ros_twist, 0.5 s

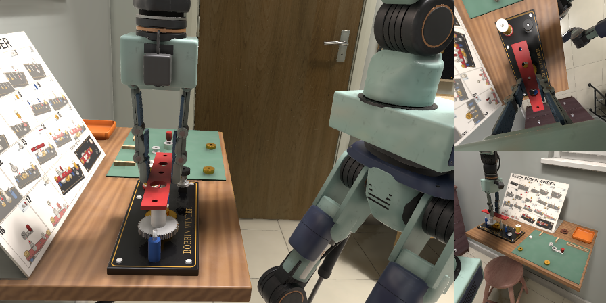R 523 7 916, -1 0 -100, -91 41 0, 32. Base. Camera 689 492 1137, -46 -81 -35, -88 47 7

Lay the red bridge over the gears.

twist: {linear: {x: 0.000, y: -0.001, z: -0.050}, angular: {x: 0.00, y: 0.00, z: 0.00}}
gripper: {position: 0.026}
cmd_vel: {linear: {x: 0.000, y: 0.000}, angular: {z: 0.000}}
